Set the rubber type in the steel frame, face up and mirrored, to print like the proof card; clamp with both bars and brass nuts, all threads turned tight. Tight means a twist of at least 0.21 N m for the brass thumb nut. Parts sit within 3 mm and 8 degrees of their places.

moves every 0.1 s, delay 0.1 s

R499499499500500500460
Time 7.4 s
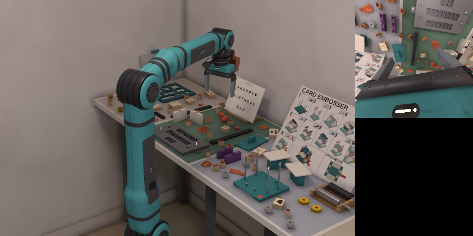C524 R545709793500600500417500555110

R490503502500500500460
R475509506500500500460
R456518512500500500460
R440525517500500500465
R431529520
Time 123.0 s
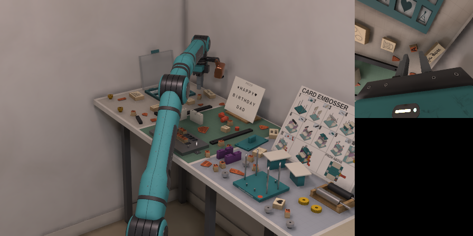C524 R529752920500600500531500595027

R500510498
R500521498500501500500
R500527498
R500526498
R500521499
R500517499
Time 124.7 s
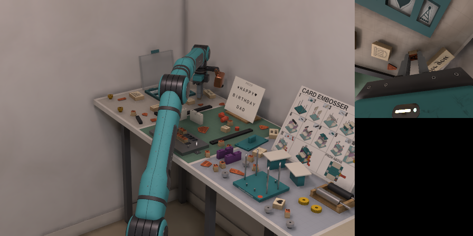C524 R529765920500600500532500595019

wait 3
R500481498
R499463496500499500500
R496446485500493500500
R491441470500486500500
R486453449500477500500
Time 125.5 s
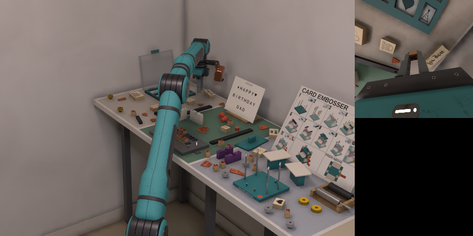C524 R529754918500600500528500596019

R481471432500470500500
R478486421500463500500
R477494417500458500500
R476497416500453500500
R476499416500450500500
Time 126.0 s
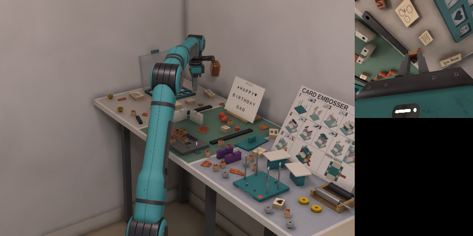C524 R521744891500600500482500598019

R476499416500447500500
R476499416500446500500
R476498416500445500500
R476498416500444500500
R476498416499444500500
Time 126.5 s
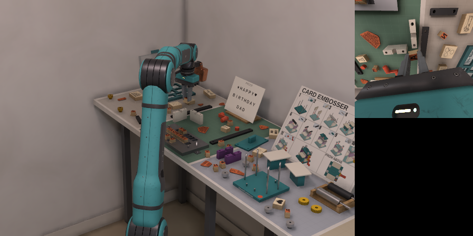C524 R511744857500600501420500560019

R477499416499445500500
R477499416499448500500
R477499416500450501500
R477498416500453501500
R477500417499456500500
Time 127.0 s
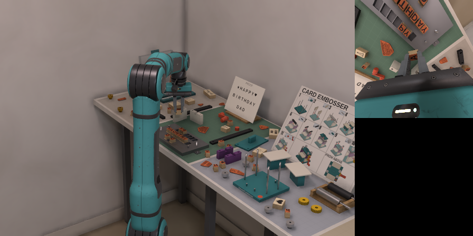C524 R502745824500600501401500490019

R478510421499462500500
R480521430499468500500
R486530450499477501500
R492531471500486501500
R496523487
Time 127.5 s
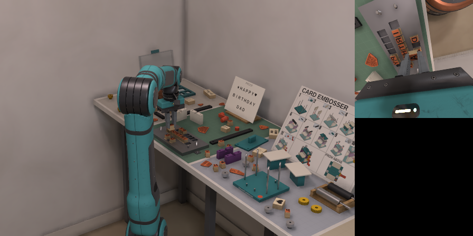C524 R494751796500600500416500445019

R498512495500498500500
hold
hold
hold
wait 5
R499507500
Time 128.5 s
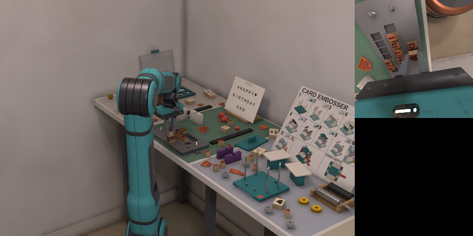C524 R494756795500600500418500443019

R499513501
R499516501
R499514500
R499512499
R500511499
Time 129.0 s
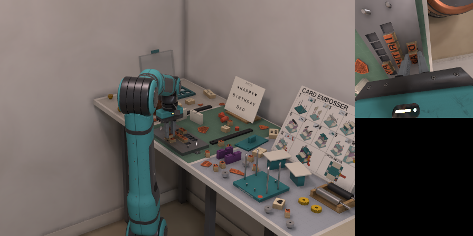C524 R493761795500600500418500443019

hold
R500510499
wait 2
R500507499
R500504499
R500504498
R501504497
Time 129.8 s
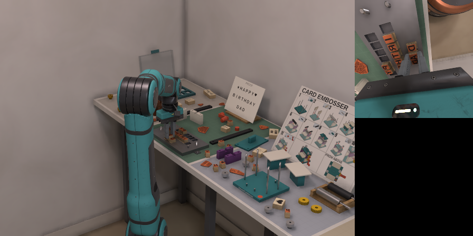C524 R493761795499600501418500443019

R502504498
hold
R500504501
R499504502
hold
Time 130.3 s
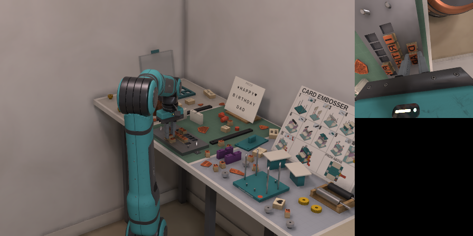C524 R493761795499600501418500442019

R498504501
R498504500
R498504499
R499504497
R500504496
